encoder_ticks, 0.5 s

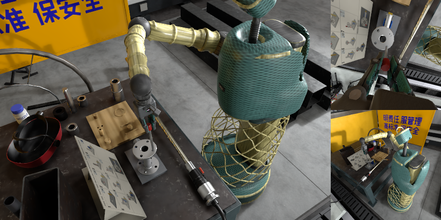R joints 112 11 86 89 113 90 -20, 684 183 356, -2 2 -100, -99 -13 1, 22. Torso joints 607. Base. Camera 852 953 1226, -22 -67 -71, -93 37 -6
3325,2169,3026,3058,3333,3072,1818,22,607,0,0,2048

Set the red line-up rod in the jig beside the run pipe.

3298,2172,3001,3084,3305,3035,1831,0,607,0,0,2048
